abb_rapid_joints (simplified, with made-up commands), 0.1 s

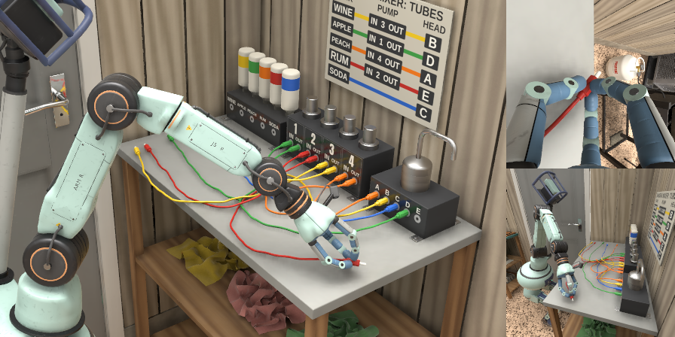R joints 39 6 105 -10 12 85, 485 -399 47, 47 -56 -68, -44 -82 36, 9, tips 0 -15 146, 7 4 144, -12 8 146. Torso joints 25. Base. Camera -453 -1343 975, 51 71 -48, 82 -58 1
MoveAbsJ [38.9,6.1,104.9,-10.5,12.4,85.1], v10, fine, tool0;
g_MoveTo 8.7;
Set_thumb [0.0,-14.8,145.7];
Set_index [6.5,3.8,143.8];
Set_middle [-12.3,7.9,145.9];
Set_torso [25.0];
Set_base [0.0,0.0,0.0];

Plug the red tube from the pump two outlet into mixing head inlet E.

MoveAbsJ [39.0,6.0,104.5,-9.8,13.0,84.4], v40, fine, tool0;
g_MoveTo 0.0;
Set_thumb [0.0,-11.8,144.2];
Set_index [8.6,5.0,144.4];
Set_middle [-9.3,2.4,143.4];
Set_base [0.2,0.0,0.0];
